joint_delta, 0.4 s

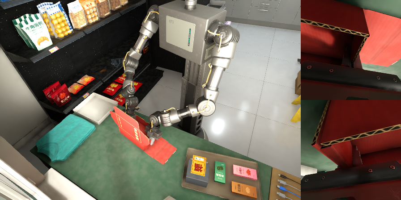R joints 35 14 -72 64 -22 -49 84, 552 -110 21, 44 4 -90, -10 100 0, 10. L joints 27 13 -54 69 -30 -61 86, 513 128 21, 31 3 -95, -10 99 0, 3. Torso joints 929. Base. Camera 930 678 1073, -45 -57 -69, -74 67 -6

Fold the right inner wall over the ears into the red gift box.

R503510478519515496515499 L499502505505494501500497 T499 B500500500
